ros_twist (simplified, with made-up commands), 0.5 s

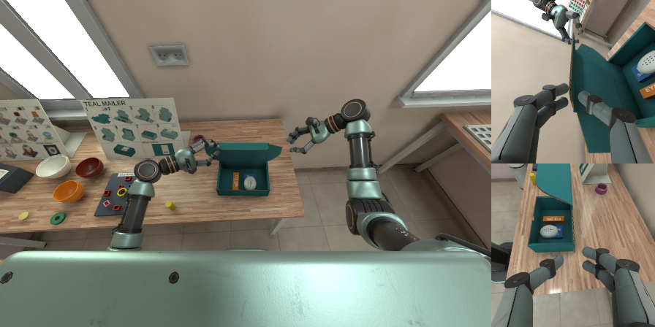R 550 -194 211, 5 67 -74, 100 -1 6, 27, tips 0 -23 145, 12 22 147, -12 21 147. L 503 113 240, 53 -83 -19, -34 0 -94, 14, tips 0 16 145, 12 -15 147, -12 -15 147. Base. Head 0 57. Camera 123 -1 738, 54 0 -84, 0 -100 0

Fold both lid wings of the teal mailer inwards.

right_twist: {linear: {x: -0.002, y: 0.050, z: -0.052}, angular: {x: 0.00, y: -0.05, z: -0.02}}
right_gripper: {position: 0.020}
right_thumb: {thumb_x: 0.000, thumb_y: 0.008, thumb_z: -0.001}
right_index: {index_x: 0.000, index_y: -0.006, index_z: -0.001}
right_middle: {middle_x: 0.000, middle_y: -0.007, middle_z: -0.001}
left_twist: {linear: {x: 0.049, y: 0.091, z: -0.044}, angular: {x: 0.21, y: 1.14, z: 0.14}}
left_gripper: {position: 0.022}
left_thumb: {thumb_x: 0.000, thumb_y: 0.000, thumb_z: 0.000}
left_index: {index_x: 0.000, index_y: 0.000, index_z: 0.000}
left_middle: {middle_x: 0.000, middle_y: 0.000, middle_z: 0.000}
cmd_vel: {linear: {x: 0.000, y: 0.000}, angular: {z: 0.000}}
head: {pan: 0.00, tilt: 0.00}
